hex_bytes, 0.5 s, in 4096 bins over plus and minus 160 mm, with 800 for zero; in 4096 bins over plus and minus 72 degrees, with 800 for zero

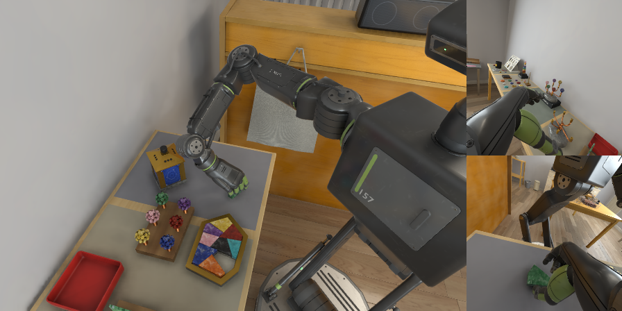R 27 714 563, 15 95 27, 88 0 -48, 30, tips 15 15 124, 15 78 125, 7 44 74, -10 40 66, -21 39 59. L 79 410 0, -77 55 32, 51 24 83, 96, tips 15 12 123, 21 -106 124, 4 -106 125, -13 -107 122, -28 -104 102. Base. Camera 755, 2 72 70, 100 -3 0

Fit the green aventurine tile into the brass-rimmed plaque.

7A07F29658058037E8ADA800800800800800800800800800800800800800800800800800800800800800000800800800800800800800800800800800800800800800800800800
